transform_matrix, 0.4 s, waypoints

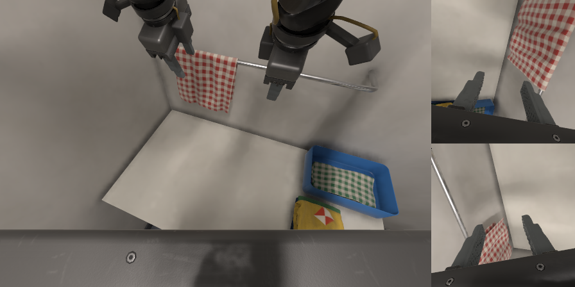R 420 -132 552, 40 -16 -90, -84 33 -43, 56. L 503 75 552, 39 -15 -91, 84 -33 42, 55. Base. Head 0 56. Camera 120 -1 759, 56 0 -83, 0 -100 0
right matrix: -0.367 -0.841 0.397 0.420 -0.930 0.332 -0.158 -0.132 0.001 -0.427 -0.904 0.552; gripper: 0.056
left matrix: 0.368 0.844 0.391 0.503 0.930 -0.334 -0.155 0.075 0.000 0.420 -0.907 0.552; gripper: 0.055
base: 0.000 0.000 0.000
head: 0.001 0.977

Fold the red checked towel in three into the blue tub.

right matrix: -0.367 -0.841 0.397 0.555 -0.930 0.331 -0.158 -0.067 0.001 -0.427 -0.904 0.550
left matrix: 0.370 0.842 0.393 0.638 0.929 -0.334 -0.157 0.138 -0.001 0.424 -0.906 0.550
